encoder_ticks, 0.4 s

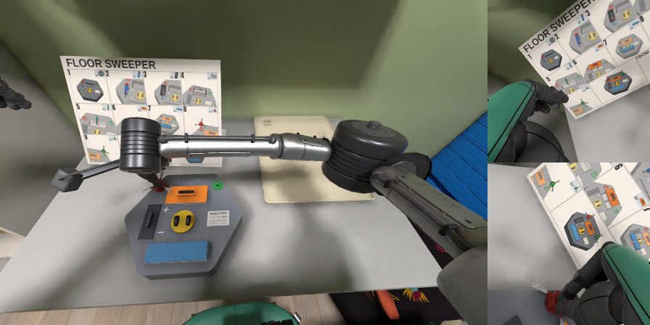R joints 85 6 -84 100 41 -81 66, 454 163 77, 1 0 -100, 89 45 1, 0, tips 14 39 125, 18 48 124, 6 44 63, -9 41 57, -21 41 52. L joints 129 91 -85 130 87 -87 40, 418 314 285, 0 0 -100, -100 -1 0, 96, tips 15 12 123, 21 -106 124, 4 -106 125, -13 -107 122, -28 -104 102. Torso joints 186. Base. Head -7 37. Camera 168 -11 449, 66 -9 -75, -12 -99 2
3019,2119,1092,3182,2515,1127,2798,0,14,39,125,18,48,124,6,44,63,-9,41,57,-21,41,52,3517,3086,1080,3532,3040,1060,2500,96,15,12,123,21,-106,124,4,-106,125,-13,-107,122,-28,-104,102,186,0,0,2048,1970,2473

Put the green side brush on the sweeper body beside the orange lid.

3047,2224,1144,3263,2577,1107,2748,21,15,21,124,15,73,126,6,43,73,-10,40,65,-20,39,57,3519,3084,1082,3530,3041,1058,2500,96,15,12,123,21,-106,124,4,-106,125,-13,-107,122,-28,-104,102,186,0,0,2048,1970,2473
